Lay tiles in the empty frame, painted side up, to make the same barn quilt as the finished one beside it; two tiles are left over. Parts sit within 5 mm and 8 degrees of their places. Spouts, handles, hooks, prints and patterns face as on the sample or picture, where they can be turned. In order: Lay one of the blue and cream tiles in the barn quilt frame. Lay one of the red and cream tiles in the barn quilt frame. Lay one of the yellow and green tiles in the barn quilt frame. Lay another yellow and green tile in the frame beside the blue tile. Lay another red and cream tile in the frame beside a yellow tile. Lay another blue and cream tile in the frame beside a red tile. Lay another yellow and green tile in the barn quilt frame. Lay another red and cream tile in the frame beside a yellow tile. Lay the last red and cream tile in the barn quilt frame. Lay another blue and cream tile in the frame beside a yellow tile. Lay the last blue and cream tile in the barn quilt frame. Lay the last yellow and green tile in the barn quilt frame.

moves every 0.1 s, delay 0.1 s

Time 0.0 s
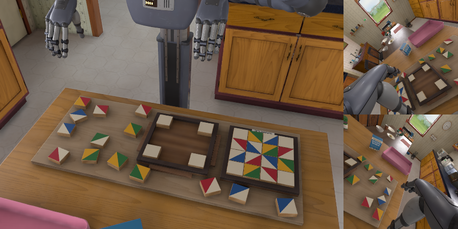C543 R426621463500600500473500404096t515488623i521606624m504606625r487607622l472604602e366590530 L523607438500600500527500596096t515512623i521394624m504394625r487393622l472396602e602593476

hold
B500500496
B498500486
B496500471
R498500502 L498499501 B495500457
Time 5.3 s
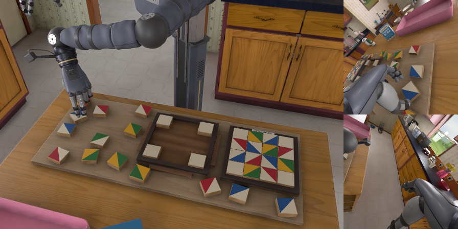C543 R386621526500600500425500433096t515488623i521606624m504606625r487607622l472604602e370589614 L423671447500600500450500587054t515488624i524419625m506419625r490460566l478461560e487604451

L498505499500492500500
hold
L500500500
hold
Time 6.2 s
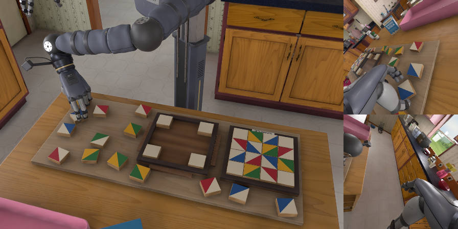C543 R386621526500600500425500433096t515488623i521606624m504606625r487607622l472604602e370589614 L422676447500600500442500582052t515487624i524420625m506420625r490460566l478461560e484609454

L501505500t500496500i500505500m500505500
Lt500496500
Lt500494499m500503499l500500499
Lt501482496i499507498m499507497r500500497l501500497
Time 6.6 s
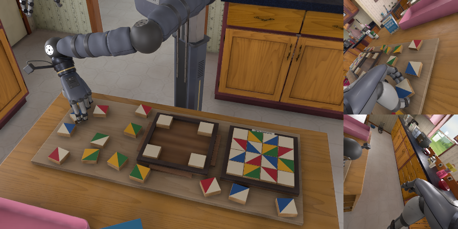C543 R386621526500600500425500433096t515488623i521606624m504606625r487607622l472604602e370589614 L422678447500600499442501582043t515483624i524425626m507426626r490460566l478461560e483610454

L500499500t502474493i499512497m499511496
L500494500t502478495i499511498r500500497l501499497
L500488500t501479495i499512498m500512497r500500497l501500497
L502483500500504501500t501480496i499511498m500511497r500500497l500500498
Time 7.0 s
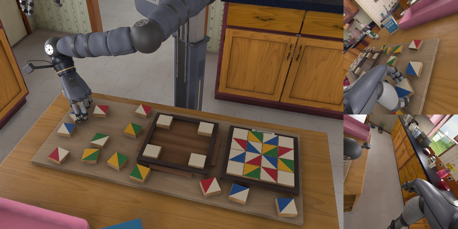C543 R386621526500600500425500433096t515488623i521606624m504606625r487607622l472604602e370589614 L422677447500600500442501582040t516480624i524426625m506426625r490460563l479461557e484610454

L504480500500509500500t501482496i499510498m500510498r500500497l500500498
Re500500501 L509479499500514500500t501483497i499509499m500508498r500500497l500500498e517482490
L514483498500517500500t500485497i499508499l500499498
L519490497501518500500t500486498i500507499m500507498r500499498l500499498
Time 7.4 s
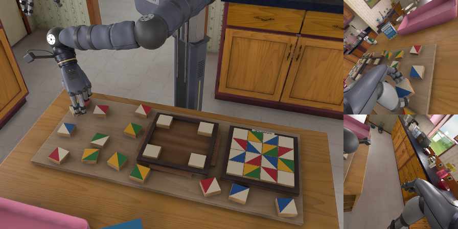C543 R386621526500600500426500433096t515488623i521606624m504606625r487607622l472604602e370589614 L424669447500600499453500588040t516481624i523426625m506426625r491460559l479460554e488604451

L523496497501519500500t500487498
L526500497500519500500t501488498i500506499m500506499r499499498l500499499
L526500496500518500500t501488498r499499499
L527500496500518500500t501489498i499505499l500499499
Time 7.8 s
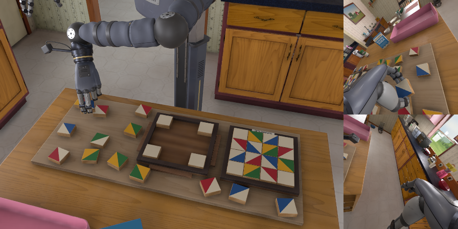C543 R386621526500600500426500433096t515488623i521606624m504606625r487607622l472604602e370589614 L434666445500600500480500598041t515482624i524426625m507426625r490459557l479459552e503600444

L527500497500518500500r500498499e542494493
L527500497500518500500m499505498e541494496
L527499496500518499500
L527499496500518500500t501488498m500506498
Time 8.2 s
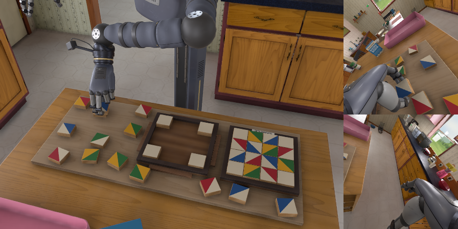C543 R386621526500600500425500433096t515488623i521606624m504606625r487607622l472604602e370589614 L446666444499600500508500600041t515482624i524426625m507426625r490457556l478458551e521598441

L527500496500519500500t501486498i499506499
L527500496500519500500t501485498i499507499m500507499
L527500496501518500500
L527500496501518500500
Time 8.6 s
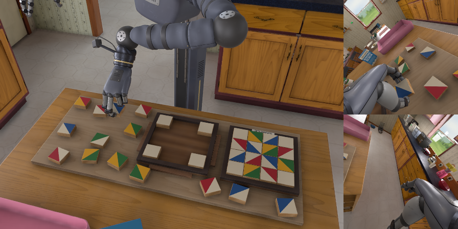C543 R386621526500600500425500433096t515488623i521606624m504606625r487607622l472604602e370589614 L458666442500600500536500593041t515481624i523426625m507426625r490457556l478458551e542599442

L527500496500518500500t501487498
L527500496500518500500t501489498i500506499m500506498
L527500497500519500500t501490498i500505499
L527500497500519500500m500505498
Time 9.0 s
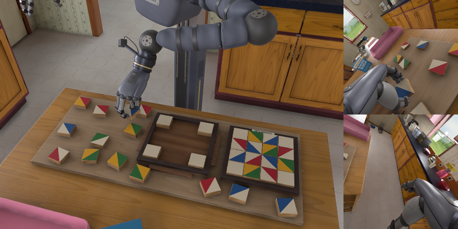C543 R386621526500600500425500433096t515488623i521606624m504606625r487607622l472604602e370589614 L469666440500600500560500580041t515481625i523426625m506426625r490457556l478458551e564601449

L527500496500519500500t501490498m499504499
L527500496500519500500t501488498i499505499m499505499
L527500496500518500500t501486498i499507499m500507499
L527500496500518500500t501485497m500507498
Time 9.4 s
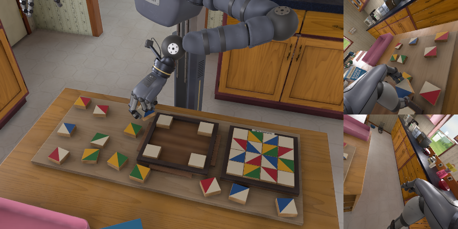C543 R386621526500600500425500433096t515488623i521606624m504606625r487607622l472604602e370589614 L481666438500600500581500559041t515482624i524426625m506426625r490457556l478458551e580603461

L527499496500519500500e521506523
L527500496500519500500e518507521
L526500496500519500500t501486498e515506518
L527500496500519499500
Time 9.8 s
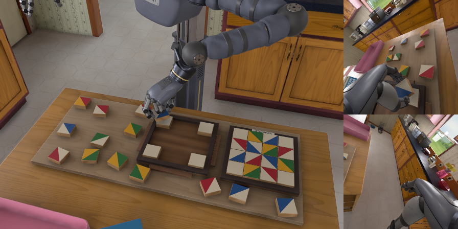C543 R386621526500600500425500433096t515488623i521606624m504606625r487607622l472604602e370590614 L493666436500600500594500535040t516481624i523426625m506426625r490457556l478458551e590606471

L526500497500519500500
L524501497500520500500t501487498i500506499m500506499
L523502497500520500500
L519505497500519500500
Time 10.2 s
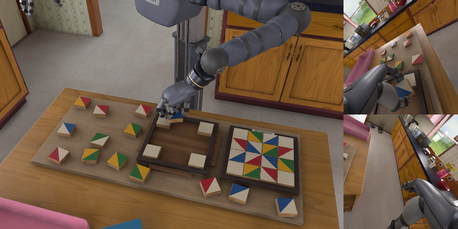C543 R386621526500600500425500433096t515488623i521606624m504606625r487607622l472604602e371590614 L505666435500600501600500506041t516481624i523426625m506426625r490457556l478458551e594607476

L515509498500518499500t501488498
L509509499500515499500
L505508499500511500500t500489498m500505498
L503504500500506500500i499505499
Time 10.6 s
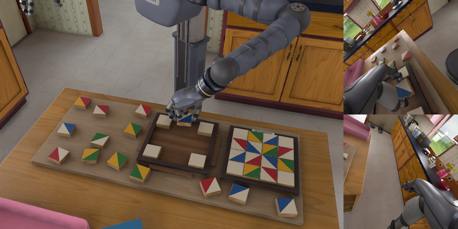C543 R386621526500600500425500433096t515488623i521606624m504606625r487607622l472604602e371590614 L512670434500600501598500480041t516481624i524426625m506426625r490457556l478458551e594608475

L501501500
Lt501488498
Lt501486498i500507499m499507499
Lt501485497
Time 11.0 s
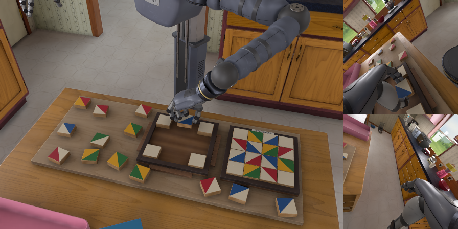C543 R386621526500600500425500433096t515488623i521606624m504606625r487607622l472604602e371590614 L512671433500600501597500475041t515481624i523426625m507426625r490457556l478458551e593607474

L500504500499501500500
L501508500499502500500t501486497i499507499m500507498
L501511500t501487498
L500511500t501491499i499505500m500505499
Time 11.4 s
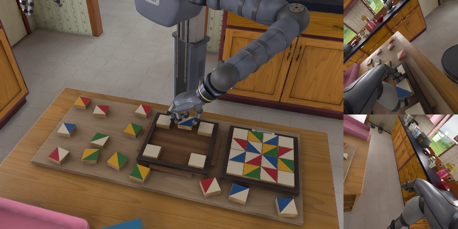C543 R386621526500600500425500433096t515488623i521606624m504606625r487607622l472604602e371590614 L513673433500600500596500473040t515481624i524426625m506426625r490457556l478458551e593607474

L500508501t500497500i500502500m500502500
L500504502500500499500t500501500i500499500m500499500
L499500502499500496500t500501500i500498500m500498500
L499498502498500492500t500502500i500496500m500496500
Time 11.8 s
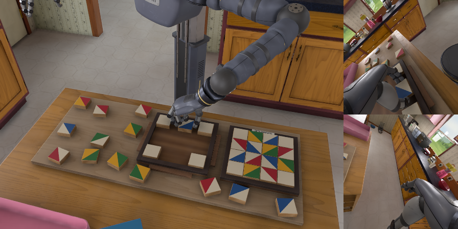C543 R386621526500600500425500433096t515488623i521606624m504606625r487607622l472604602e371590614 L513676434502600500596498473043t515483624i524425626m506425626r490457556l478458551e592607473

L499497501497500487500t500503500i500496500m500496500
L500496500496500485500m500497500r500501501l500500501
L505497498497500490500t500501500r500503503l500502504
L512499497r500503503l500501503e503505505
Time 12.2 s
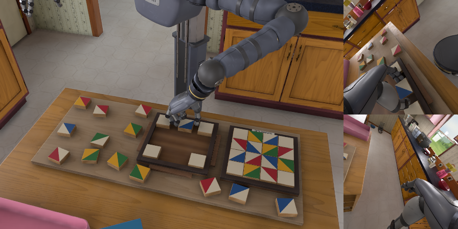C543 R386621526500600500425500433096t515488623i521606624m504606625r487607622l472604602e371590614 L513675434520598495594480474050t515486624i524421626m506421626r490458557l478458551e590605470

L513500498r500501506l501502503e505506507
L509500498l501502503e503502504
L504500499r500501503l501502503
Lr500500502l500500502
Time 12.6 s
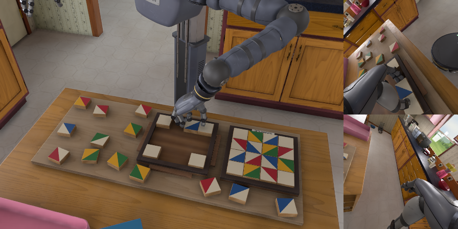C543 R386621526500600500426500433096t515488623i521606624m504606625r487607622l472604602e370589614 L518675433521598494594479474051t515486624i524420626m506420626r490460563l479461556e591607472

Lr500500502l500500502
hold
L500499500t500502500i500498500m500498500r500500502l500500502
L499493501
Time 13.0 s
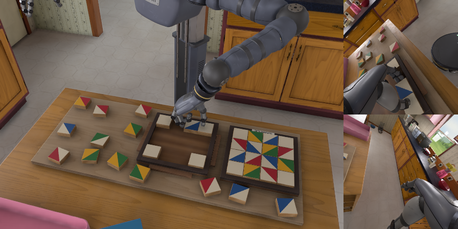C543 R386621526500600500425500433096t515488623i521606624m504606625r487607622l472604602e370589614 L518675433521598494594479474051t515486624i524420626m506420626r490460565l478462558e591607472

L497487501i500499500
L493484503500502501500
L489485506501503503500
L481490510502503504500
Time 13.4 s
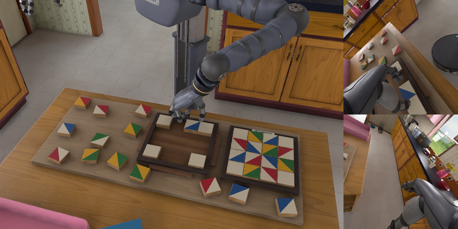C543 R386621526500600500425500433096t515488623i521606624m504606625r487607622l472604602e371589614 L516669434519598494594480472054t515487624i524419626m506419626r490460566l478461559e591607472

L473496514501502504500
L466500517501502504500
L462500519502503504500
L461500520502503505500
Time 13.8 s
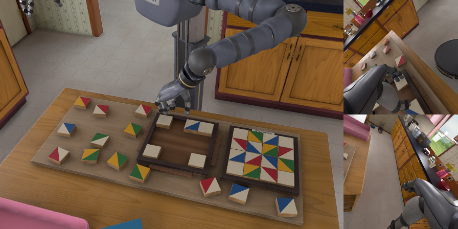C543 R386621526500600500425500433096t515488623i521606624m504606625r487607622l472604602e371589614 L503667440513599496594486468054t515488624i524419626m506419626r490460566l478461559e588605468

L461500520501503505500
L464502519501503504500
L467504518501502504500
L473508514502502505500
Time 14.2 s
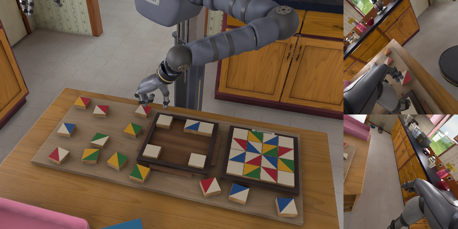C543 R386621526500600500425500433096t515488623i521606624m504606625r487607622l472604602e371589614 L486668449507600497593492464054t515488624i524419626m506419626r490460566l478461559e580603460

L479510510502503505500
L487509507501502504500
L492507504501501503500
L497504502
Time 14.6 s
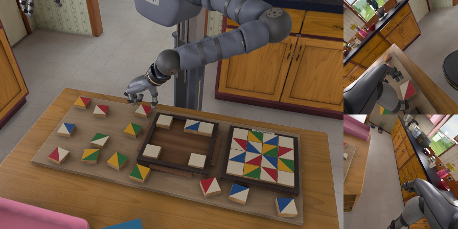C543 R386621526500600500425500433096t515488623i521606624m504606625r487607622l472604602e371589614 L477672453501600500592499461054t515488624i524419626m506419626r490460566l478461559e573603455

hold
hold
L500506501
L501513501t500495500i500504500m500505500
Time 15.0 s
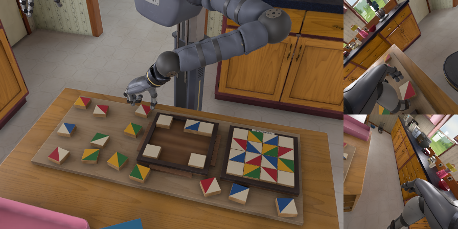C543 R386621526500600500425500433096t515488623i521606624m504606625r487607622l472604602e371589614 L477673454500600500592500460054t515488624i524419626m506419626r490460566l478461559e573603455

L501514500i500505500
L500510500t500495500i500505500m500506500
L500505500499501500500t500496500i500505500m500505500
Lt500498500i500502500m500502500
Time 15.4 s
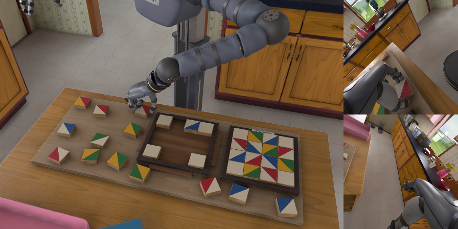C543 R386621526500600500425500433096t515488623i521606624m504606625r487607622l472604602e370589614 L477678454500600500592500460044t515483625i524424626m506424626r490460566l478461559e571603454

L500500500500500500500t501487498i499506499m500506498r500499498l501499499
Lt502476494i499511497m500511496r500500497l501499497
L500499500r500500497
L500494500t501480495i499509498m500509497r500500497l501500497
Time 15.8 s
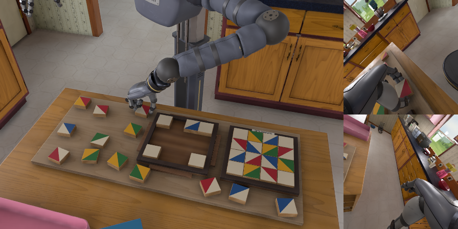C543 R386621526500600500425500433096t515488623i521606624m504606625r487607622l472604602e370589614 L477678454500600500592500460040t516480624i523426625m507426625r490460564l479460557e571603454

L501488500t500483497i499508499m499508498r500500497
L502482498500499500500t500484497r500500497l500500498
L504479493500498500500t500485497i500508499m500507498r500500497l500500498
L510480484500496500500t501486497i500507499l500500498
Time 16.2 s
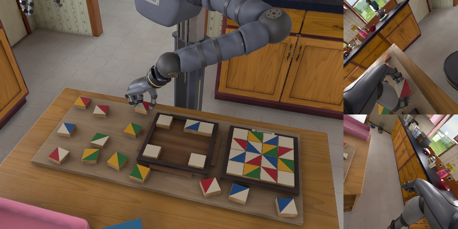C543 R386621526500600500425500433096t515488623i521606624m504606625r487607622l472604602e370589614 L478672453500600500592500461040t515481624i523426625m506426625r490460560l479460555e573603455

L516484473500495500500t501487498i500506499m500506499r500499497l500499498
L522491463500495500500t501488498l500499498
L525498458500496500500
L523505463500496500500i499505499r499499499l500499499
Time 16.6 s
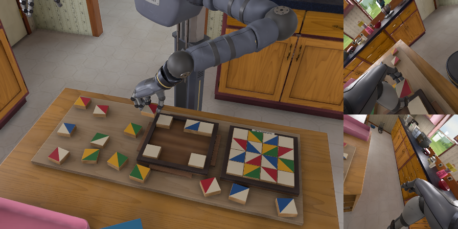C543 R386621526500600500425500433096t515488623i521606624m504606625r487607622l472604602e370589614 L485667440500600500595500468041t515481624i524426625m506425625r490459557l479460552e578603459

L517510471500495500500t501489498
L512510480500496499500m500506498r500499499
L507507489500497499500
L503503496t500488498i500506499r500499499
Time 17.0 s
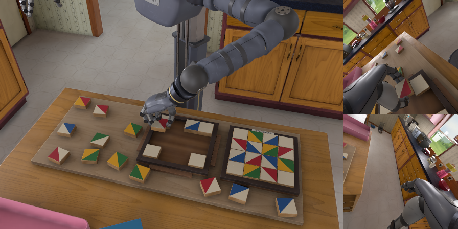C543 R386621526500600500425500433096t515488623i521606624m504606625r487607622l472604602e370589614 L492670428500600500596500473041t515481624i523425625m506426625r490458556l478459551e579603459

L501501499t500487497
Lt500486497
Lm499507498
L500501500t501485497i499507499
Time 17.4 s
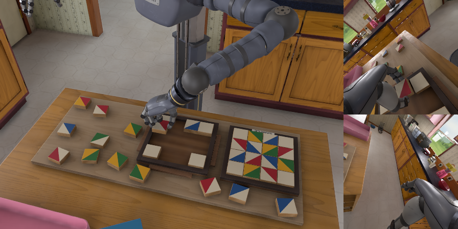C543 R386621526500600500425500433096t515488623i521606624m504606625r487607622l472604602e370589614 L493671427500600500597500474041t515481624i524425625m507425625r490457556l478459551e579603459

L500504500
L500507500
L500508500
L500507500t501489498i500506499m500506498
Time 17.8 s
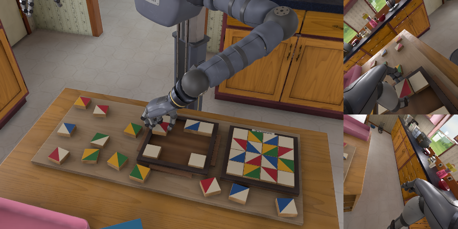C543 R386621526500600500425500433096t515488623i521606624m504606625r487607622l472604602e371589614 L493673427500600500597500474040t515481624i523425625m506425625r490457556l478459551e579603459

L499505502t500496500i500502500m500502500
L498503503t500501500i500499500m500499500
Lt500502500i500498500m500498500
Lt500503500i500496500m500497500
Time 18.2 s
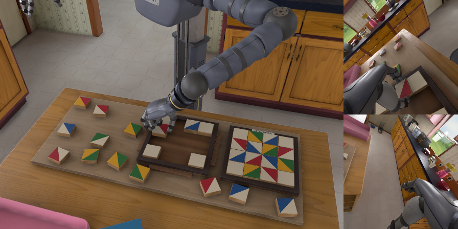C543 R386621526500600500425500433096t515488623i521606624m504606625r487607622l472604602e371589614 L492675428500600500597500474043t515483624i524424625m506424625r490457556l478459551e578603459

Lt500503500i500495500m500496500
Lt500504500m500496500r500500503l500500503
Lm500497500r500501504l500501503
L500497500r500502507l501502506
